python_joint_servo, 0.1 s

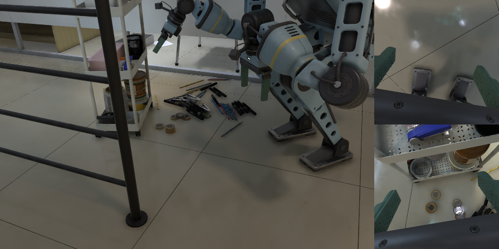R joints 37 4 19 131 -2 -87 8, 491 -423 392, 50 -32 -80, -44 -89 7, 110. L joints 65 27 -64 135 31 -115 78, 336 99 363, 0 0 -100, 0 -100 0, 110. Torso joints 23. Camera 866 964 812, -29 -82 -49, -93 35 -4
right.servo_j([0.642, 0.076, 0.340, 2.288, -0.032, -1.515, 0.146])
right.gripper.move(0.110)
left.servo_j([1.143, 0.469, -1.109, 2.359, 0.545, -2.010, 1.359])
left.gripper.move(0.110)
torso.move(0.023)

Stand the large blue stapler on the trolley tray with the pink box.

right.servo_j([0.623, 0.068, 0.338, 2.311, -0.035, -1.519, 0.148])
